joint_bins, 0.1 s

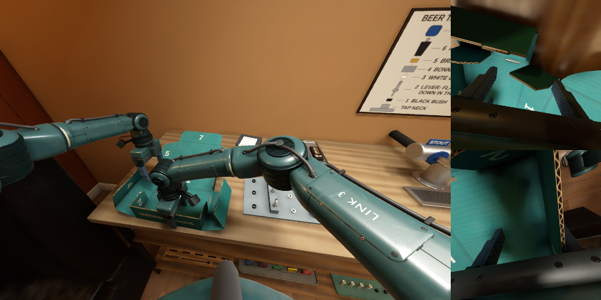R joints 87 -19 -112 61 97 -69 1, 411 166 14, 2 1 -100, -98 19 -2, 74. L joints 93 37 -110 61 108 -81 -80, 561 291 80, -12 -7 -99, 98 -19 -11, 91. Torso joints 369. Base. Camera 115 -1 513, 81 0 -59, 0 -100 0

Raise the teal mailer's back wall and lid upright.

128 128 128 128 128 128 128 167 131 137 129 142 127 128 134 197 128 128 128 128
